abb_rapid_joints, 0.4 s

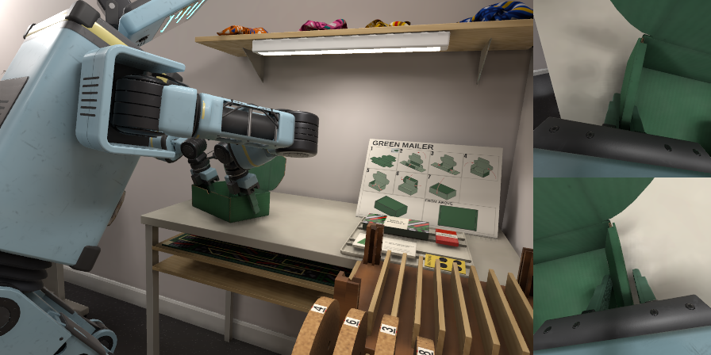R joints 111 25 -101 108 55 -83 96, 516 -85 38, 40 -8 -91, -12 -99 3, 37. L joints 93 38 -80 109 49 -80 64, 540 144 23, 39 -5 -92, -11 -99 1, 9. Torso joints 388. Base. Camera -254 -874 335, 72 68 -17, 69 -72 5
T_ROB_R: MoveAbsJ [110.9,24.8,-100.9,108.4,54.7,-82.6,95.8], vmax, fine, tool0;
T_ROB_R: g_MoveTo 37.5;
T_ROB_L: MoveAbsJ [93.0,37.7,-80.3,108.6,48.8,-79.8,64.4], vmax, fine, tool0;
T_ROB_L: g_MoveTo 9.2;
Set_torso [387.6];
Set_base [0.0,0.0,0.0];

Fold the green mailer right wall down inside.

T_ROB_R: MoveAbsJ [111.3,24.7,-100.8,108.3,55.2,-83.5,95.7], vmax, fine, tool0;
T_ROB_R: g_MoveTo 28.4;
T_ROB_L: MoveAbsJ [93.0,37.7,-80.4,108.5,48.5,-80.3,64.5], vmax, fine, tool0;
T_ROB_L: g_MoveTo 7.4;
